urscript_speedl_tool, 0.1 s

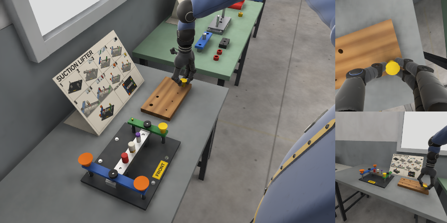R 78 800 1020, 0 100 0, 73 0 68, 16, tips 0 -20 176, 15 18 178, -15 19 177. Base. Camera 856, 0 71 71, 100 0 0

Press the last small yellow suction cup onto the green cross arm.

speedl(in_tool([0.006, 0.004, -0.067, 0.00, 0.00, 0.00]), a=5)
rq_move(254)
set_thumb([0.000, 0.000, 0.000])
set_index([0.000, 0.000, 0.000])
set_middle([0.000, 0.000, 0.000])
set_base([0.000, 0.000, 0.00])
